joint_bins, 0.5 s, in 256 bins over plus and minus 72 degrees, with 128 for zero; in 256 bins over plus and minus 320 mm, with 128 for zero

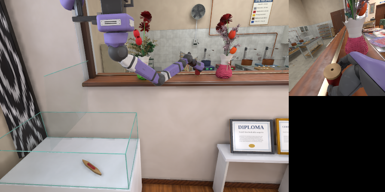R joints 139 48 70 -1 -59 63, -588 -553 1272, -6 -76 -64, -100 8 0, 42, tips 15 15 122, 24 72 123, 6 73 123, -8 28 67, -17 31 58. Torso joints 449. Base. Camera -254 919 1568, 11 -93 -36, -99 -11 -3

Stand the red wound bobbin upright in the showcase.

132 121 154 130 115 126 75 128 128 128 128 128 128 128 128 128 128 128 127 128 128 128 128 128 128 128
